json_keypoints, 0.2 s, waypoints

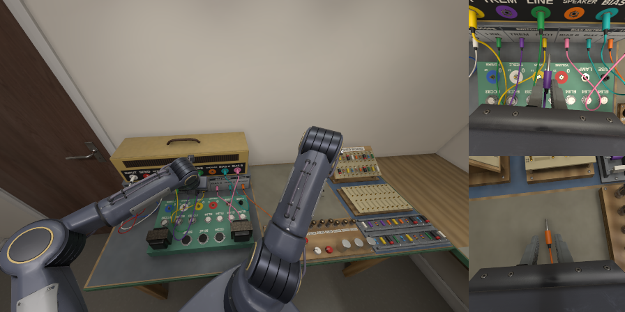R 140 -728 64, -31 -43 -85, -82 58 0, 28. L 457 -204 196, 28 -23 -93, -63 -77 0, 13. Base. Head -40 41. Camera 37 -58 760, 58 -48 -66, -64 -77 0
{"right": {"points": [176.5, -676.4, 165.9, 159.3, -741.8, 64.0, 120.3, -714.3, 64.1]}, "left": {"points": [423.8, -176.4, 308.1, 447.0, -216.8, 196.3, 467.7, -191.6, 196.3]}, "base": [0.0, 0.0, 0.000], "head": [-0.698, 0.715]}

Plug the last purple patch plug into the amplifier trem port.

{"right": {"points": [177.0, -676.0, 165.9, 159.8, -741.5, 64.0, 120.8, -713.9, 64.1]}, "left": {"points": [463.5, -154.2, 312.7, 493.4, -188.9, 201.3, 505.3, -172.8, 201.3]}, "base": [0.2, -0.1, 0.000]}
